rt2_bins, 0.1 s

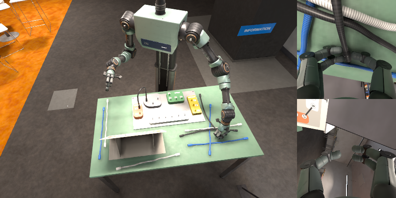R 533 -161 421, 90 44 -1, -17 36 92, 23, tips 0 -20 129, 12 19 131, -12 20 131. L 332 641 3, 23 13 -96, -70 71 -7, 15, tips 0 18 130, 12 -17 131, -12 -11 131. Base. Camera 1046 409 1188, -55 -29 -78, -43 90 -4

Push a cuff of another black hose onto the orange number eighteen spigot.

0 128 128 128 128 128 128 209 128 128 128 128 128 128 128 128 128 128 128 128 128 128 128 255 128 126 127 128 129 127 128 129 128 128 128 128
